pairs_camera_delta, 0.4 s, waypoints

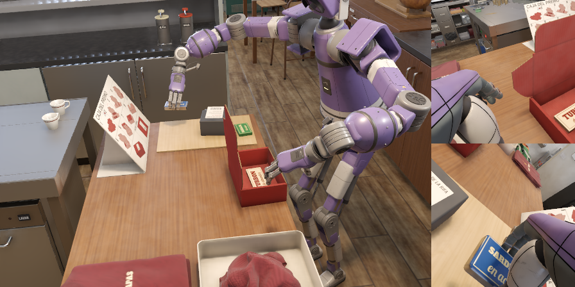R -174 -178 1919, -15 84 52, -5 52 -85, 52, tips 16 13 124, 21 80 125, 4 80 125, -12 80 121. L 214 88 1241, 6 56 83, 100 -4 -4, 96, tips 15 12 123, 21 -106 124, 4 -106 126, -13 -107 122. Base. Camera 1764, -6 -86 -52

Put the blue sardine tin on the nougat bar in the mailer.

R: position x=+108 y=+43 z=-82 rotation rx=+1.3 ry=+17.4 rz=+10.1 grip=-15 thumb thumb_x=+1 thumb_y=+27 thumb_z=-5 index index_x=+0 index_y=-15 index_z=-2 middle middle_x=+1 middle_y=-8 middle_z=-1 ring ring_x=+0 ring_y=-3 ring_z=+0 | L: position x=+0 y=-1 z=-1 rotation rx=+0.0 ry=+0.0 rz=+0.0 index index_x=+0 index_y=+0 index_z=+0 middle middle_x=+0 middle_y=+0 middle_z=+0 ring ring_x=+0 ring_y=+0 ring_z=+0 | base forward=+0 left=+0 turn_left=+0.0
